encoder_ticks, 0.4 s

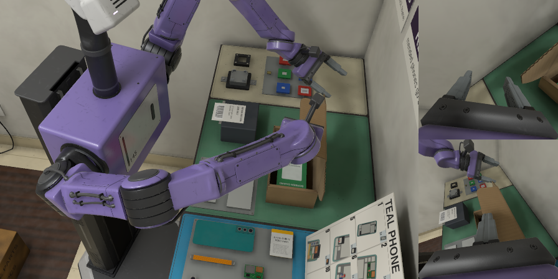R joints 125 12 62 79 6 -51 133, 519 144 256, -4 79 -61, 100 4 -1, 0. L joints 165 13 -26 123 136 -31 -3, 557 416 177, 86 1 -52, -32 -77 -55, 71. Torso joints 736. Base. Camera 574 -633 1107, -24 59 -77, 93 37 0
3466,2181,2749,2942,2114,1468,3560,0,3921,2199,1757,3450,3598,1701,2013,71,736,0,0,2048

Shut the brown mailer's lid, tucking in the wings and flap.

3401,2179,2737,2959,2070,1528,3509,0,3918,2200,1758,3447,3599,1701,2012,71,736,0,0,2048
